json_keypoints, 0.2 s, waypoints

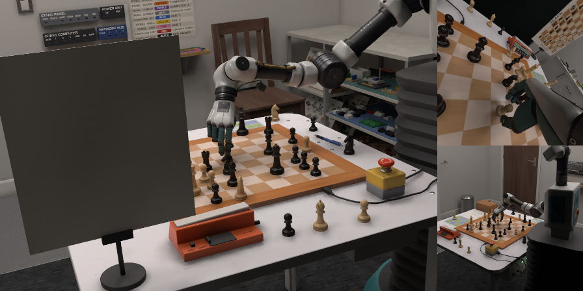R 617 -348 56, 9 -3 -100, 67 74 4, 35, tips 15 21 124, 24 72 125, 6 72 125, -10 41 63, -22 40 56. Base. Camera 1428 901 591, -50 -80 -33, -83 55 -7
{"arm": {"points": [605.8, -344.0, 175.2, 597.9, -368.0, 54.6, 635.3, -327.1, 56.8], "thumb": [15.3, 21.4, 124.4], "index": [24.0, 71.6, 125.4], "middle": [5.8, 72.1, 125.1], "ring": [-10.2, 40.6, 63.1], "little": [-22.0, 39.5, 56.3]}, "base": [0.0, 0.0, 0.000]}

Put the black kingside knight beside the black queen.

{"arm": {"points": [607.9, -340.2, 197.2, 599.1, -365.6, 76.6, 639.1, -322.0, 79.0], "thumb": [15.3, 19.4, 124.4], "index": [23.9, 73.8, 125.1], "middle": [5.8, 73.5, 125.1], "ring": [-10.3, 40.4, 63.3], "little": [-21.6, 39.5, 58.1]}, "base": [-0.4, -0.4, 0.001]}
